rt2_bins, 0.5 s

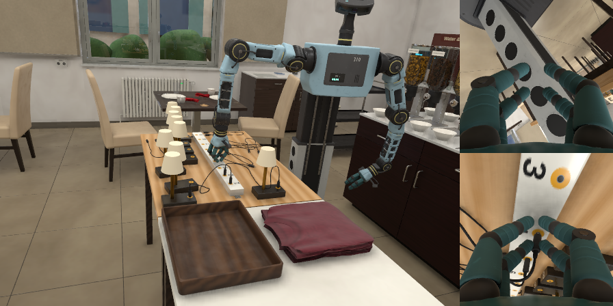R 51 -556 859, -22 -3 -98, 43 -90 -7, 4, tips 18 -10 131, 19 10 131, -19 11 131, -19 -11 131. L -27 223 667, -10 -77 -63, 66 -53 53, 17, tips 19 17 131, 19 -17 131, -19 -16 131, -19 17 131. Base. Camera 1550 -751 1465, -92 16 -36, 14 99 7

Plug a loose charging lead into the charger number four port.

0 131 129 122 126 131 128 245 128 128 128 128 128 128 128 127 128 128 129 128 128 128 128 128 128 128 215 128 128 128 128 128 128 128 128 128 128 128 128 128 128 128
